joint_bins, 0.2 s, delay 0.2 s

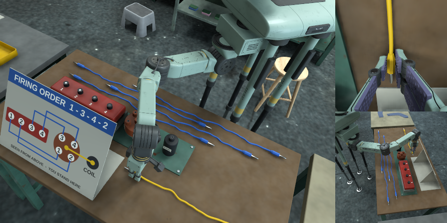R joints -4 99 -85 64 -88 100 -62, 753 364 879, 5 -6 -100, 77 64 0, 15. Torso joints 591. Base. Camera 920 763 1742, -34 -56 -76, -91 38 13

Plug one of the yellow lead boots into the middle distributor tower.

132 130 130 136 127 125 123 0 128 128 128 128
